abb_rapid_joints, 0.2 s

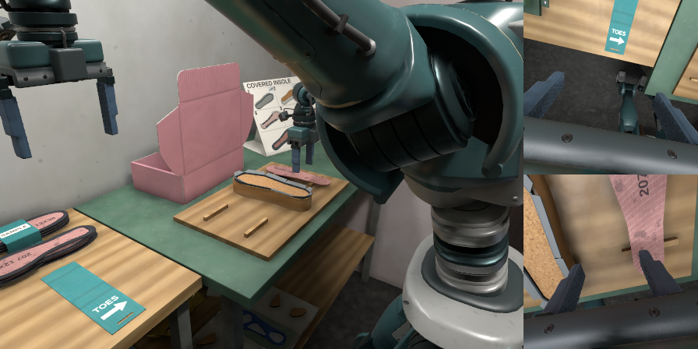R joints 74 62 -89 106 -100 80 -134, 420 -301 94, -3 0 -100, -2 -100 0, 68. L joints -31 131 33 96 124 -81 26, 449 337 339, 0 0 -100, 0 -100 0, 110. Torso joints 453. Base. Camera -17 563 483, 51 -76 -40, -83 -56 1
T_ROB_R: MoveAbsJ [73.9,62.5,-89.4,106.4,-99.8,80.2,-134.1], vmax, fine, tool0;
T_ROB_R: g_MoveTo 68.3;
T_ROB_L: MoveAbsJ [-31.3,131.2,33.0,96.4,123.8,-81.5,26.4], vmax, fine, tool0;
T_ROB_L: g_MoveTo 110.0;
Set_torso [452.7];
Set_base [0.0,0.0,0.0];

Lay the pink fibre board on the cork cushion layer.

T_ROB_R: MoveAbsJ [72.8,67.6,-89.0,105.1,-100.0,77.9,-139.8], vmax, fine, tool0;
